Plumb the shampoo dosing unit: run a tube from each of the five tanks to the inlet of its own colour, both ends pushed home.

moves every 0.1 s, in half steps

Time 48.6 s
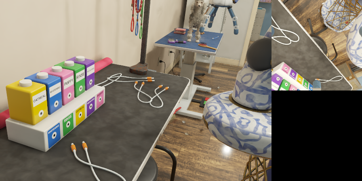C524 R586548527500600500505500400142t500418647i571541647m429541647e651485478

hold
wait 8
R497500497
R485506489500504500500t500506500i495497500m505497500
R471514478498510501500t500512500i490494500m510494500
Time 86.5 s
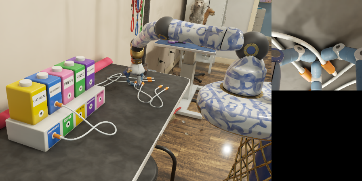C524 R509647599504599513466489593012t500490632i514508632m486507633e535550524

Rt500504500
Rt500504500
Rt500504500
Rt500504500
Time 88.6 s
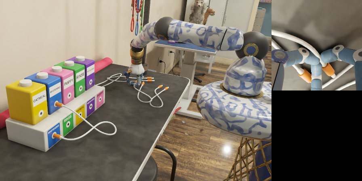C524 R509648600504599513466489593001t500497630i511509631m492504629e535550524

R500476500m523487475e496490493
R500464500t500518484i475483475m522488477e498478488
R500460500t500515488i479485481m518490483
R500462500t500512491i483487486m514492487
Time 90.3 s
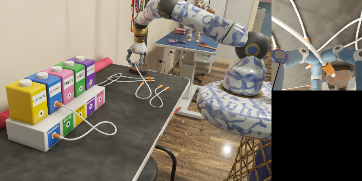C524 R508614597497599514448486584002t500497631i512509632m492504630e536526516

R482472432500450503500t500513490i482487485m515492487e507442452
R478492422500448503500t500515488i479485482m518490484e505450454
R478496419498446501500t500517485i477484478m520489480e508456457
R477498420498446501500t500519484i475483475m522488477e510462463
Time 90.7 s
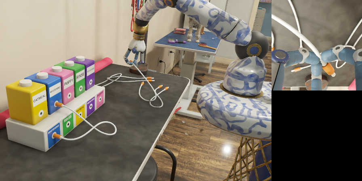C524 R504611581490599512421485559002t500497631i511510632m492504630e537514506

R477500420498446501500t500520481i473481471m524487473e513464466
R478500419497446503500m524486473e514466470
R478498422497446503500
R478498424497446503500
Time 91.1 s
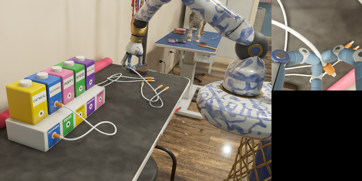C524 R499611564485599506404484523001t500498631i511510631m493504630e540507499

R476500426497448503500
R471498420496456501500
R465498409494466502500
R461500402494480502500t500519483i475482474m522487476
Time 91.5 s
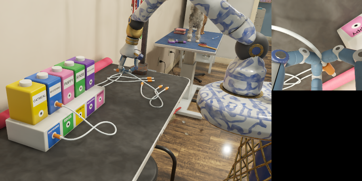C524 R492611546483599498402483491001t500498631i511510631m493504630e542502494

R460500397494490502500t500516487i478484480m519489481e498494452
R460498397493496501500t500513490i482486485m515491486e499498449
R462500399493500501500t500509494i486488490m511494491e500498453
R461500402494500502500t500510493e501500455
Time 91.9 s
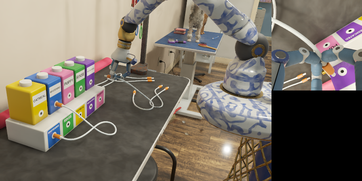C524 R485611527482598494403482487002t500497631i511510632m492504631e542501484

R462500399494500502500e501500455
R462500399494500502500i485489488m512494490e499504456
R462500399493500504500e499506456
R461500402493500504500
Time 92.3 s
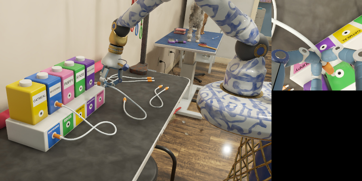C524 R475611502480597489403479488002t500497632i511510632m492504631e542502474

R462498399493500501500
R462498399493500501500
R460500400494500502500
R460500400494500502500
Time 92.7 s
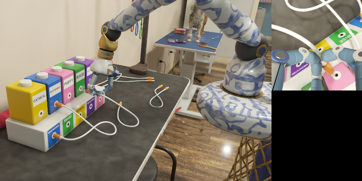C524 R466611480479597485403477489002t500497632i511510632m492504631e542505465

R462500399494500502500
R463500400493500504500e496526459
R460498403493500504500
R451500405493500504500t500512491i484488487m513493489
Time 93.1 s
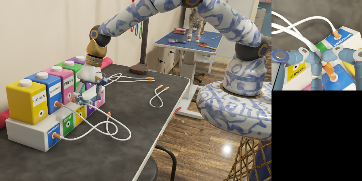C524 R457611458477595480404475490002t500497632i511510632m492504631e541511456

R443500417493500504500
R432504453494502502500t500514489i481486484m516491486
R425512492495502504500t500516486i479485480m518490482
R447530511495500504500t500518484i476483477m521488479
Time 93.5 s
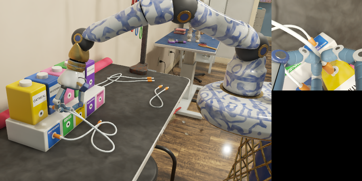C524 R443613447476594477404473491002t500497632i511510632m492504631e534524456

R473544512t500520482i474482473m523487475
R490542506t500521480i472481470m525486472
R495530504t500518483i475482475m522487477
R500514503t500515488i479484481m518489483
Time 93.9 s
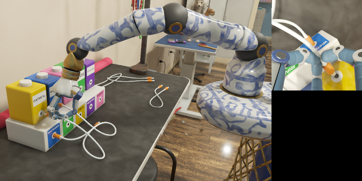C524 R440620448475594476404473491001t500498631i511510632m493505631e530531459

Rt500512491i483486486m514492488
Rt500510493i485488489m512493490
Ri485488488
Rt500511492
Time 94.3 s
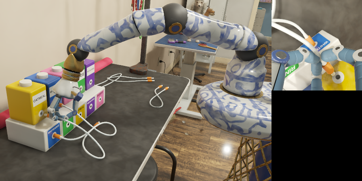C524 R440621448475594476404472491002t500497632i511510633m492504632e530531459

R498498501
R493496501
R487494500
R486496502
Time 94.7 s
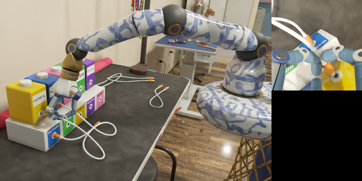C524 R438621448475594476404472491002t500497632i511510633m492504632e530533459

R487498503
R488498505
R491498505
R494498502
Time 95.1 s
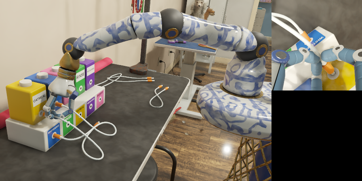C524 R436620449475594476404472491002t500497632i511510633m492504632e529536461

Rt500512490i483487486m514492488
R497500503t500515488i480486483m517491485
Rt500517485i478484479m519490481
Rt500518484i476483476m521488478
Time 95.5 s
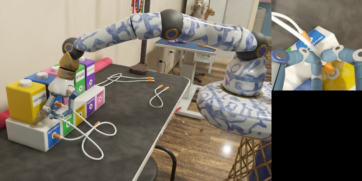C524 R436621449475594476404472491002t500497632i511510633m492504632e528536461

Rt500521480i473481471m524486473
R494498502t500522479i472481469m525486471
R490500503
R490500503500502503500
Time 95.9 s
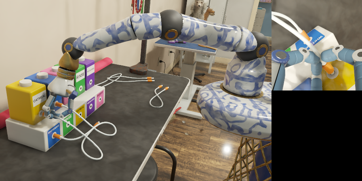C524 R435621449475594476404472491001t500497632i511510632m493504631e528537462

R493500504501504507500
R494500502506506513500
R494500500508506519500
R496500501508508522500
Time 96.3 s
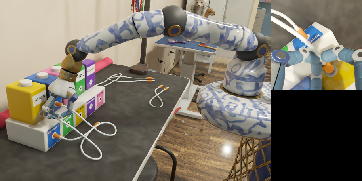C524 R434621449466592480407464493001t500497632i511510632m493504631e530532458

R494502502508508522500e520474468
R493500504507506515500
R491500505505506509500
R485500507502504506500
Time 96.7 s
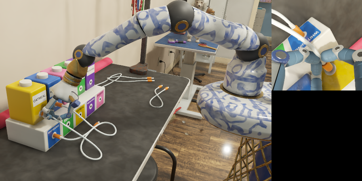C524 R434621449455588485411454496001t500497632i511510632m493503631e533528453

R481500508
R478500511
R476500512
hold
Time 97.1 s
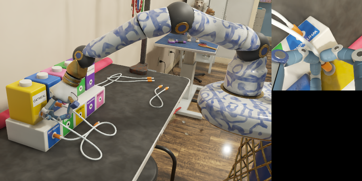C524 R433621449454588486412453496001t500496631i511508632m493502631e533530453

hold
R493500504t500523480i473483470m524489472
R503500497t500515487i479486479m518492481
R505500496t500497497i494495493m503501495
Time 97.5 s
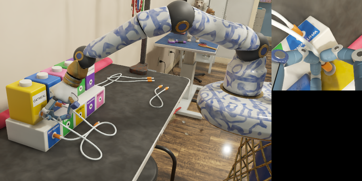C524 R433621449453587486412453496001t500496631i511508632m493502631e534528453

R504498499t500485501i506501500m491507501
R504498499t500483502i507503501m489509502
R506498498t500484503i507505502m489508504
R503496497t500494501i504503501m492506503
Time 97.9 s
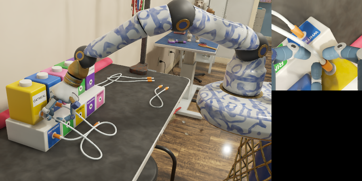C524 R434621449454588486412453496024t500479633i517510632m483509632e534527452

R502494499t500499500i501501500m497503501
Rt500502500m501500500
hold
hold
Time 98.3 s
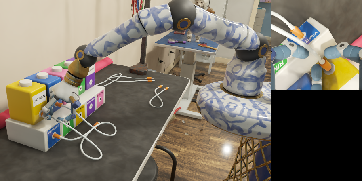C524 R434620449454588486412453496028t500479633i519511633m480511633e534527452

Rm502499499
hold
R499500498499498498500m502499499
R497500497t500503499i498498500m501500499
Rt500505500i496497500
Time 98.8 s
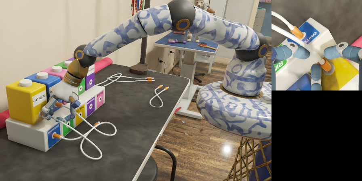C524 R434620448454588485412453496025t500480633i518510633m481510632e534527453

Ri496498500m501501500
Rt500504500i495498500m501501500
Rt500504500i495498500m501501500
Rt500504500i496497500
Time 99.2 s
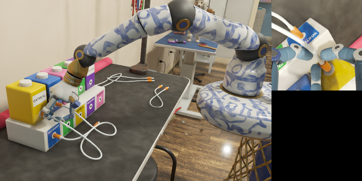C524 R434620448454588485412453496018t500486633i512507633m480510632e534527453

Rt500504500i496497500
Rt500505499i496497500
Rt500505499i495497499
Rt500501499i495497499
Rt500506496i493495495m508497497
Rt500515488i482489483m520491486
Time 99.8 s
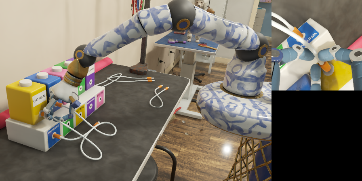C524 R434620448454588485412453496014t500488634i509506634m480509633e534527453

Rt500522481i474485470m528486475
Rt500522480i473483468m525489477
Rt500520483i474482470m520492484
R497496505t500519485i474482471m519493485
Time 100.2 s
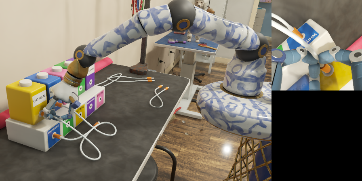C524 R434620448454588485412453495001t500494629i507507631m490501625e534527452

R495494507i473482471
R491494508t500518485m520493485
R488498508m520493484
R485498510t500519484i472482470
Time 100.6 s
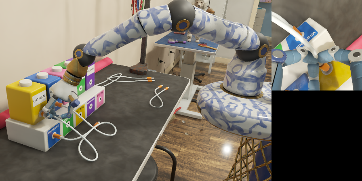C524 R433620448455588485412454495000t500495630i507505631m491499626e534528453

R482498510i472483469m521494483
R481500511
R480500514
Rt500520483m522495482
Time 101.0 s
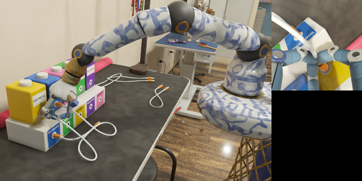C524 R432620448455588485411454495000t500494630i507504631m490498627e533529453

hold
hold
hold
hold
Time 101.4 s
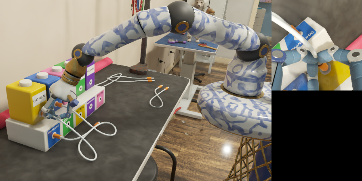C524 R432619448455588485412454495000t500494630i507504632m490498627e533529453

R477498517
R476498518
R475500516
R476502515
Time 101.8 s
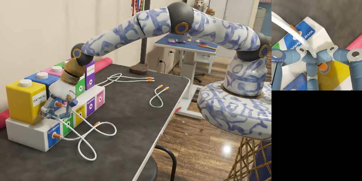C524 R432619448455588485411454495000t500493630i507503631m490497627e533530454

R477504517
R479504518
R480502520
R480498520
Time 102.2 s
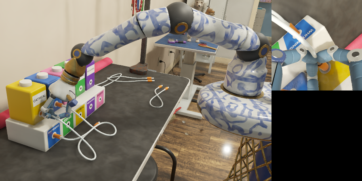C524 R431620449455588485412454495000t500494630i507504632m490497627e533530454

hold
R483498511
Rm522496481
hold
hold
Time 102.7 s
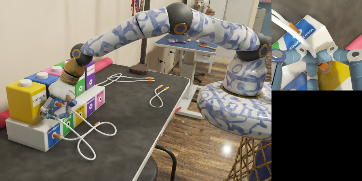C524 R431620449455588485411454495000t500494630i507503632m490497627e532530454

R493498504t500518485i474486473m518494483
R502500499t500507493i486492486m509499493
R503500497t500494500i502502498m497505502
R501500502500500500500t500489502i509505501m492508505
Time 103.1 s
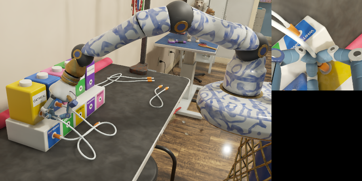C524 R432620449454588485412453496005t500490631i509504631m489498627e533529453

R503498500t500488503i510507502m491510506
R506498498t500491502i508507502m495508504
R507498496t500494501i503503501m498509503
R507496496t500498500i499500500m499506502
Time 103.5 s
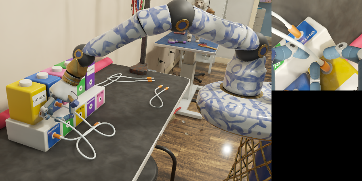C524 R433620448454588485412453496024t500479633i517510633m483507633e534528453

R506480498t500502500m500506502
R506464498500502497500t500499500i502501500m498508501
R527456488501520492500t500497499i504502500m497508499
R550460481503540485500m497501499
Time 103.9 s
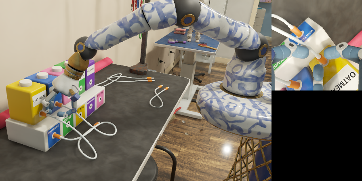C524 R437613447456589489410456504030t500477633i519511633m480515633e537523450

R567476480500556479500t500499500m499498499e548488423
R572492489499566474500m500497499e542506428
R565500508495570473500e527514451
R556502532491572474500m501499500
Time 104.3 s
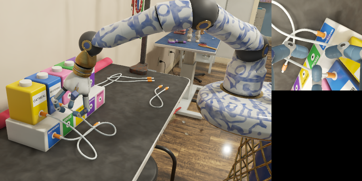C524 R449610445468595503414470542031t500477633i520512633m479512633e545522437

R544500555489570475500
R537500571486570478500
R532500578483570480500
R529502580481568484500
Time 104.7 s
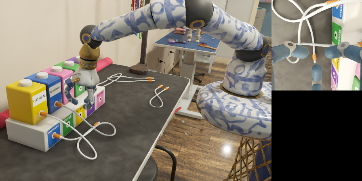C524 R459610461486599503449490586030t500477633i520512633m480512633e543522440

R528516576481564487500
R524534566482556491500e479510528
R518556543488538495500
R508572519495518497500
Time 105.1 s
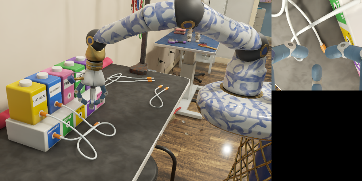C524 R464618473491599496481502598030t500477633i520512633m480512633e538524446

R502576506499506498500
R501572502
R500552500
R502532499
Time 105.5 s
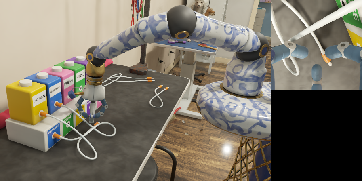C524 R464633473492600496483503599030t500477633i520512633m480512633e535531448

R500514500
hold
R500500500
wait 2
R502514506500502500500
